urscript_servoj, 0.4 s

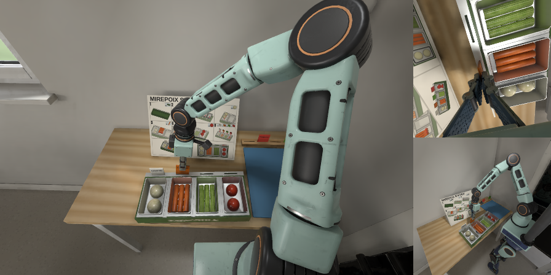R joints 18 40 57 120 -44 40 -25, 392 228 979, -1 13 -99, -100 -1 1, 3. Torso joints 444. Base. Camera -1 134 1580, 67 -1 -74, -1 -100 0
servoj([0.3204, 0.7033, 0.9924, 2.0992, -0.7629, 0.6913, -0.4344])
rq_move(250)
set_torso([0.444])
set_base([0.000, 0.000, 0.0000])

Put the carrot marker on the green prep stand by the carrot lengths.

servoj([0.2391, 0.7048, 0.9487, 2.0673, -0.7793, 0.7429, -0.3897])
rq_move(255)
